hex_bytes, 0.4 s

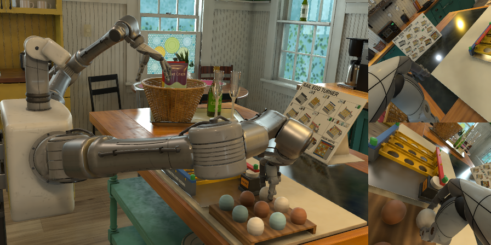R 266 497 1068, 0 100 0, -13 0 99, 22, tips 14 24 133, 17 77 135, 7 47 76, -11 43 68. L -116 265 1612, 0 100 0, -99 0 -12, 104, tips 9 10 133, 25 -112 135, 6 -113 135, -11 -113 131. Base. Camera 561, 1 27 96, 100 -4 0

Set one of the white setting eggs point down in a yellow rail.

8278554E8800800800EEB7FD80E8098047EC7FB8008017CB80080D7CE8047FE7FF800800800000800800800800800800800800800800800800800800800
